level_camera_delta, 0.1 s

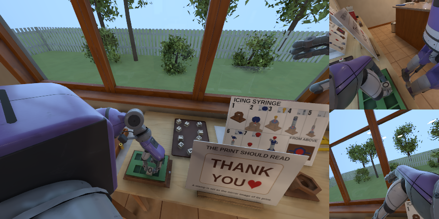R 268 68 209, -74 52 43, 29 -33 90, 96, tips 15 -12 123, 21 106 124, 4 106 125, -13 107 122. L -57 476 180, -23 91 -34, -96 -15 25, 7, tips 16 -31 124, 15 -61 125, 7 -46 62, -10 -43 55. Base. Camera 560, 0 65 76, 100 0 0

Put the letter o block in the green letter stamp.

R500500500 L498503501490500491493t502471488i505529486m500500500r500500500 B500500500
